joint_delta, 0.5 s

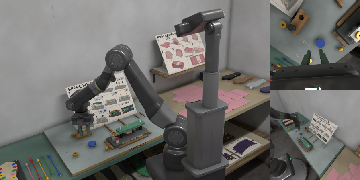R joints -52 42 82 0 56 84, 434 372 905, 0 0 -100, -53 -85 0, 30. Torso joints 440. Base. Camera -876 551 1699, 86 -33 -39, -38 -92 -7

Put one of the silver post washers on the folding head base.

R449611345500543379500 B500500500
